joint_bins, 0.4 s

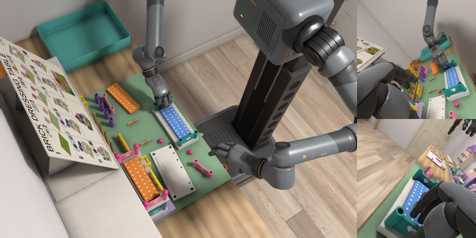R joints 46 59 -82 103 110 -31 -68, 421 -100 69, -2 14 -99, -5 99 14, 23, tips 17 27 124, 25 66 124, 6 66 124, -13 40 66. L joints -27 58 18 123 111 -66 -65, 392 309 256, 14 -31 -94, -37 87 -34, 96, tips 17 13 122, 29 -106 123, 6 -107 125, -18 -107 121. Torso joints 779. Base. Camera 860 647 1415, -29 -41 -86, -87 49 6

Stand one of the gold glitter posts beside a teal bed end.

137 139 126 138 129 135 178 74 128 128 128 128 128 128 128 128 128 128 128 128 128 128 128 128 128 128 128 255 128 128 128 128 128 128 128 128 128 128 128 128 128 128 128 128
